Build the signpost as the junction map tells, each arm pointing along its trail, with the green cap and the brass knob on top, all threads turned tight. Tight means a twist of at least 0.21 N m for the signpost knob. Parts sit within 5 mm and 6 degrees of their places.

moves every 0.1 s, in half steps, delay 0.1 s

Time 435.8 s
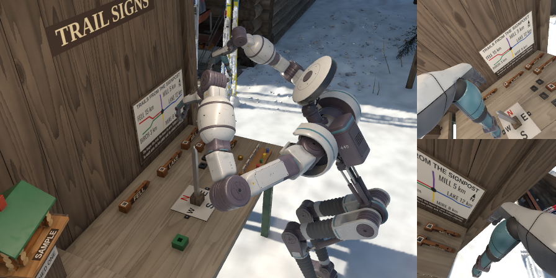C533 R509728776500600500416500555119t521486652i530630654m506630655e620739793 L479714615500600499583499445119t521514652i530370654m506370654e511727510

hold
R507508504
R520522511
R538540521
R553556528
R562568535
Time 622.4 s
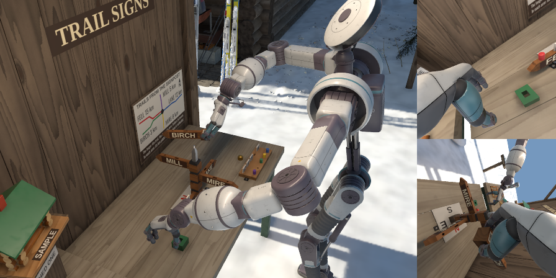C533 R488750645441580500501501400038t522528653i530586654m506587654e590692757 L447798519500600500590500457076t521491653i530394654m505394654e557685464

R483462465500460500500
R483462465498460500500
R482462463498460500500
R482464463500460502500
R482464461500460502500
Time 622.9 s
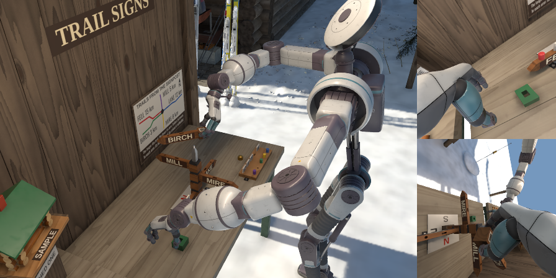C533 R485742636444580480533500406038t522528653i530586654m506587654e581693750 L447798519500600499590500457076t521491653i530394654m505394654e557685464

R484466462500460502500
R482466461500460500500e450504450
R481466459500460500500e447496445
R481470459500462500500e446494439
R479472456502462502500e447494435
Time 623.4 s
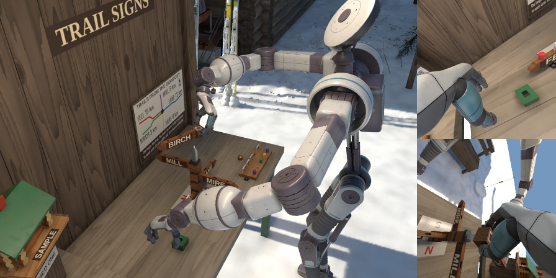C533 R480733624456580460567499425038t522528653i530586654m506587654e569695736 L447798519500600500590500457076t521491653i530394654m505394654e557684464

R479474456502462502500e447492428
R480480454500460502500e446490422
R479490456500464500500
R482504463500468500500
R487516475500476500500
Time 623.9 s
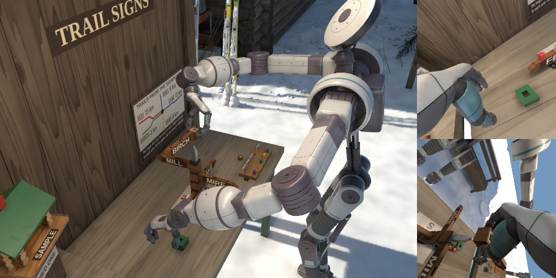C533 R476730612471580447587499451038t522528653i530586654m506587654e557693717 L447798519500600499590500457076t521491653i530394654m505394654e557685464

R494518488500482502500
R498512500502490502500
R500506502
Rt503530492i499480494
hold
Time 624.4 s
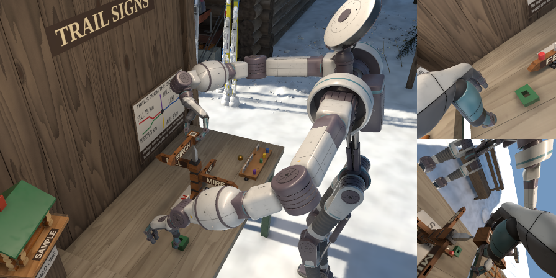C533 R476732612474580446590500456038t522528653i530586654m506587654e554694712 L447798519500600500590500457076t521491653i530394654m505394654e557684464

hold
R500518498498500500500
R503538497498500498500e502520498
R503548497e502524498
R500542500498500500500e502520498
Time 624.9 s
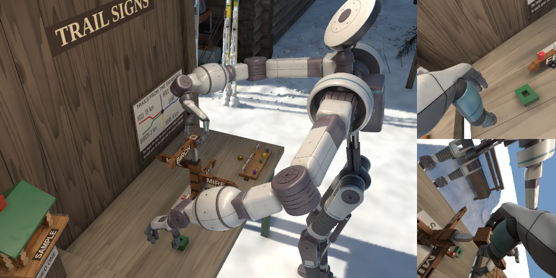C533 R476739611475580445590499456038t522528653i530586654m506587654e554698711 L447798519500600500590500457076t521491653i530394654m505394654e557684464

R500536500
R500534500
R500528500
R500524500
R500522500
